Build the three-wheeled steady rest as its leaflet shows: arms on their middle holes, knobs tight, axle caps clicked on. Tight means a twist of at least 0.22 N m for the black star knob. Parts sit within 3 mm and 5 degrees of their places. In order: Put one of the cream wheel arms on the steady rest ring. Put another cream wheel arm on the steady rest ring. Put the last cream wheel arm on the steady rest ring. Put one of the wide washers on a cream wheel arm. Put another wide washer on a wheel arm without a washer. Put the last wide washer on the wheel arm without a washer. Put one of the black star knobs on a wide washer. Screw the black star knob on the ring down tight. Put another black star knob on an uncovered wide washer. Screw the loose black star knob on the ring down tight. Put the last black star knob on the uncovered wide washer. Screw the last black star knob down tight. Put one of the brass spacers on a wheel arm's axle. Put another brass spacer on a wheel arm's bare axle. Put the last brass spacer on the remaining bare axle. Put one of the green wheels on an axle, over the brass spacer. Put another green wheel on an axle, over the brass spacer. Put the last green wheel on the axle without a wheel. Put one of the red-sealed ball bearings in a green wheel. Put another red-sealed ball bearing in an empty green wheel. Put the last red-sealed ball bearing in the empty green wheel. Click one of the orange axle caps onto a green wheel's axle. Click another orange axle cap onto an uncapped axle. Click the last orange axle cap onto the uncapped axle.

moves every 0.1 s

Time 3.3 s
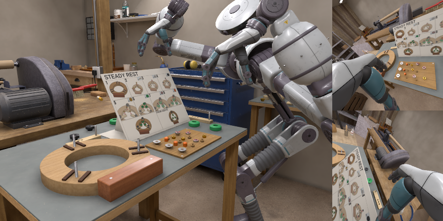C514 R485510583500600500400500496119t521486652i530630654m506630655e494499689 L549529463501600500600500505119t521513652i530370654m506370654e639564441

hold
R500498500 L500499500
R501494500e501494500 L500495500e497497500
R501489500e502488501 L501489500e496493500
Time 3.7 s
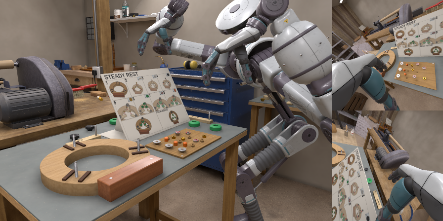C514 R485508583500600500400500496119t521486652i530630654m506630655e494498689 L549528463501600500600499505119t521513652i530370654m506370654e638564441

R501484500e503484501 L501484500e496488500
R501480500e503482500 L501480500e497483499
R500475500e503479499 L500476500e496479498
R500472500500500501500e504477499 L500472500e494476497
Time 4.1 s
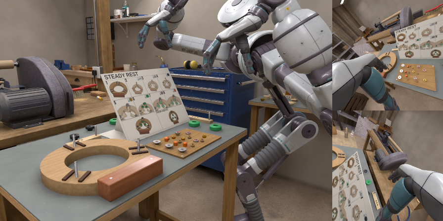C514 R485498583500600500400500496119t521486652i530630654m506630655e496490689 L549519463500600500600500505119t521513652i530370654m506370654e636557440

R500471500e504477499 L500471500500500501500e495475497
R500477500e503480499 L500477500e497479498
R500483500e502484500 L500483500e498484500
R500483500e502483500 L500482500e498483500
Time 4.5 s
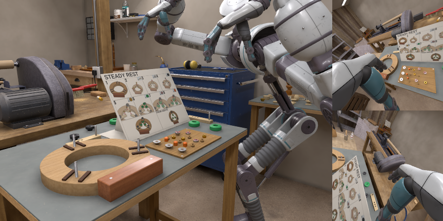C514 R485490583499600500400499496119t521486652i530630654m506630655e497481688 L549510463500600500600500505119t521513652i530370654m506370654e635548439

R500478500e503481500 L500478500e498479499
R500478500e503481500 L500479500e498480499
R500480500e503482500 L500480500e498481500
R500479500e503481500 L500479500e498480500
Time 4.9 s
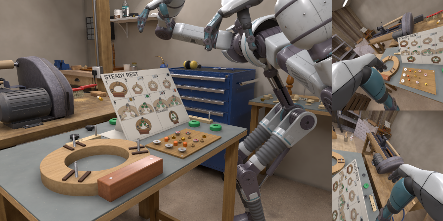C514 R485481583499600500400499496119t521486652i530630654m506630655e498473688 L549501463500600500600500505119t521513652i530370654m506370654e634539439

R500477500e503479500 L500477500e498479499
R500478500e503480500 L500479500e498480500
R501478500e503480500 L500478500e499480500
R501476500e504479499 L500476500e498478500
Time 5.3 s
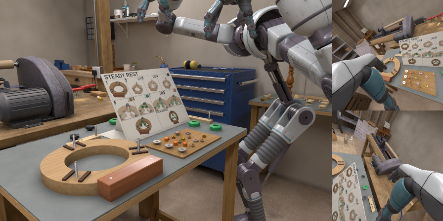C514 R485471583499600500400499496119t521486652i530630654m506630655e500464688 L549492463499600500600501505119t521513652i530370654m506370654e633530439

R500475500e504479499 L501475500e498477500
R500475500e505479499 L501476500e499477500
R500478500e505481500 L500479500e501479501
R500478500500500501500e505482499 L500478500e500478501
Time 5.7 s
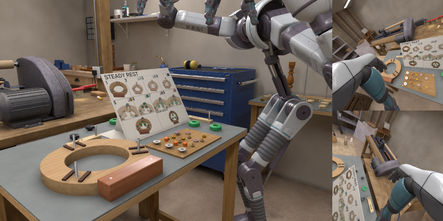C514 R485460583499600500400499496119t521486652i530630654m506630655e502456688 L549481463500600500600500505119t521513652i530370654m506370654e632521439

R500477500e506483498 L500477500e500478501
R500479500500500500500e507483499 L500478500e501479501
R500484500e508485500 L499483500e502482502
R499490500e508489501 L499488500e503486504
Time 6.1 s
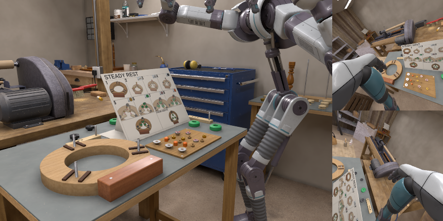C514 R485452584499600500400499496119t521486652i530630654m506630655e504449687 L549473463500600500600500505119t521513652i530370654m506370654e633512439

R498496499500500499500e506495501 L499493500e501492503
R498501499e502501500 L499499500500500499500e499497502
R498504500
hold
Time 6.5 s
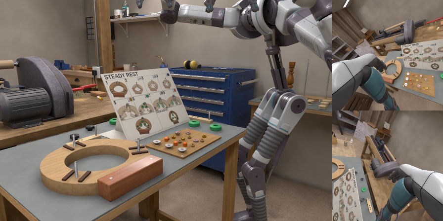C514 R484452583500600500400500496119t521486652i530630654m506630655e506448687 L549472463501600500600499505119t521513652i530370654m506370654e633510440

hold
hold
hold
B498501497
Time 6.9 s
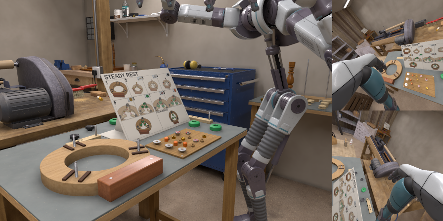C514 R485452583500600500400500496119t521486652i530630654m506630655e506448687 L549472463501600500600499505119t521513652i530370654m506370654e633510440

B496504491
B492507483
B489510476
B485512469
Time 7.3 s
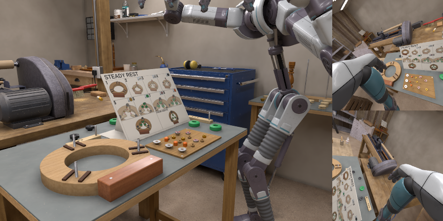C514 R487452589500600500400500501119t521486652i530630654m506630655e513448690 L545472465501600500600499500119t521513652i530370654m506370654e629510438

B482515463
B480518457
B478521451
B475523445
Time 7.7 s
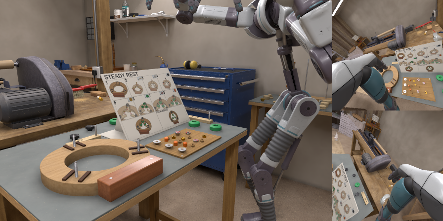C514 R496452601500600500401500514119t521486652i530630654m506630655e533448697 L536471471501600500599499486119t521513652i530370654m506370654e617510433

B472526439
B470528434
B468530430
B467531426
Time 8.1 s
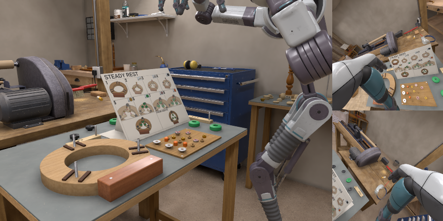C514 R511452616500600500406500534119t521486652i530630654m506630655e565448704 L525471480501600499594499467119t521513652i530370654m506370654e597510428

B465533423
B464534420
B463536417
B462537415
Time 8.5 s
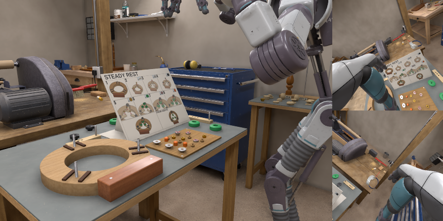C514 R530452629500600500415500552119t521486652i530630654m506630655e605448703 L516471493501600499586499448119t521513652i530370654m506370654e573510427

B461537414
B461537413
B461538413
B462538413
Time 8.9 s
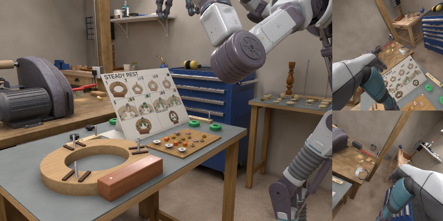C514 R556452638500600500431500572119t521486652i530630654m506630655e648448691 L508471511500600499570499428119t521513652i530370654m506370654e546509432

B462537414
B462536416
B463535418
B465534420
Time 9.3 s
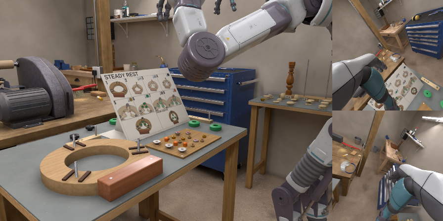C514 R583452641500600500451500587119t521486652i530630654m506630655e685448669 L505471529500600499550499413119t521513652i530370654m506370654e523509444

B466533423
B467531427
B469529432
B471527437
